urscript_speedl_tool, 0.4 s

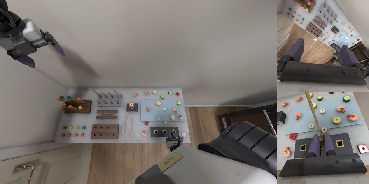R 241 809 -16, -1 51 86, 100 0 1, 15. L -333 288 251, 0 100 0, 86 0 50, 94. Base. Head -30 69. Camera 925, 0 93 36, 100 0 0

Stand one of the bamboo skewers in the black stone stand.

speedl(in_tool([-0.045, 0.111, 0.021, -0.03, 0.57, 0.02]), a=5) # right
rq_move(254) # right
speedl(in_tool([0.000, 0.000, 0.000, 0.00, 0.00, 0.00]), a=5) # left
rq_move(0) # left
set_base([0.000, 0.000, 0.000])
set_head([0.00, 0.00])
